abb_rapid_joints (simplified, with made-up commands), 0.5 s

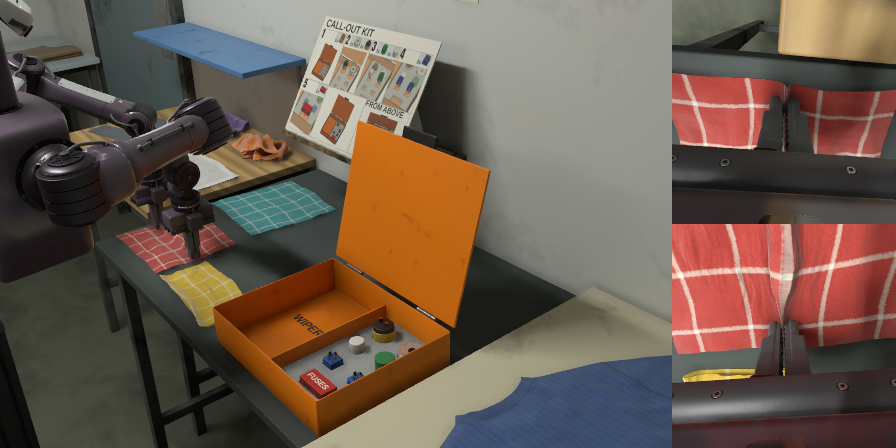R joints 93 -12 -116 73 -65 11 -88, 434 109 794, -1 0 -100, 100 -9 -1, 2. L joints 100 57 -124 101 -64 1 37, 455 315 794, 0 0 -100, 100 -9 0, 3. Torso joints 684. Base. Camera -310 -1326 1646, 57 69 -45, 75 -66 -6
T_ROB_R: MoveAbsJ [93.3,-11.6,-116.3,73.1,-64.7,10.9,-88.2], v10, fine, tool0;
T_ROB_R: g_MoveTo 2.5;
T_ROB_L: MoveAbsJ [100.3,56.8,-124.5,100.6,-63.7,0.7,36.9], v10, fine, tool0;
T_ROB_L: g_MoveTo 2.7;
Set_torso [683.8];
Set_base [0.0,0.0,0.0];

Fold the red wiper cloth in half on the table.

T_ROB_R: MoveAbsJ [94.7,-11.1,-115.3,73.9,-65.6,11.6,-88.1], v20, fine, tool0;
T_ROB_R: g_MoveTo 0.0;
T_ROB_L: MoveAbsJ [101.6,57.3,-123.8,101.3,-65.3,1.2,37.1], v20, fine, tool0;
T_ROB_L: g_MoveTo 5.1;
Set_base [0.1,0.0,0.0];
